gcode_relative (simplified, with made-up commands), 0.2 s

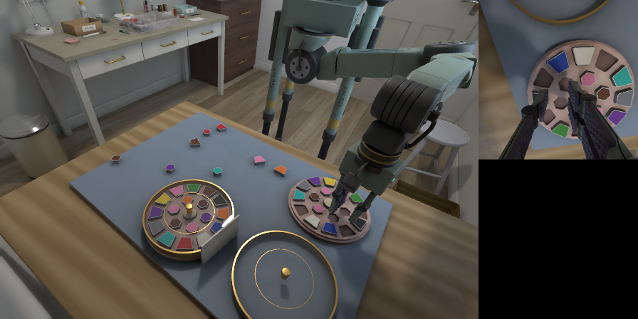R 657 246 846, 0 0 -100, -34 -94 0, 29. Base. Camera 1069 176 1257, -68 -32 -66, -47 88 7

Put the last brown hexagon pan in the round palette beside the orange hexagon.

G91 G1 X10.7 Y-55.5 Z3.8 A0.0 B0.0 C-3.0 S28.7
